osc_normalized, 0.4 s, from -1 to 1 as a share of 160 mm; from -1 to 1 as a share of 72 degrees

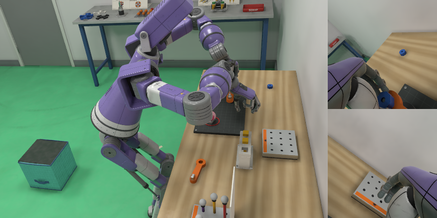R 489 -180 171, 0 0 -100, 97 -23 0, 45, tips 15 17 125, 24 77 125, 6 77 126, -10 40 66. L 489 140 150, 0 2 -100, -64 -76 -2, 26, tips 15 -25 124, 24 -66 126, 6 -66 126, -10 -41 66. Base. Camera 216 -1323 970, -6 83 -55, 99 -1 -12

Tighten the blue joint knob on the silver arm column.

[0.000, 0.000, 0.000, 0.000, 0.000, 0.000, 0.06, 0.000, 0.000, 0.000, 0.000, 0.000, 0.000, 0.000, 0.000, 0.000, 0.000, 0.000, 0.000, 0.000, 0.004, -0.005, 0.000, 0.013, -0.553, 0.84, 0.008, -0.133, -0.053, -0.007, 0.062, -0.024, 0.000, 0.064, -0.022, 0.000, -0.001, -0.032, 0.000, 0.000, 0.000]
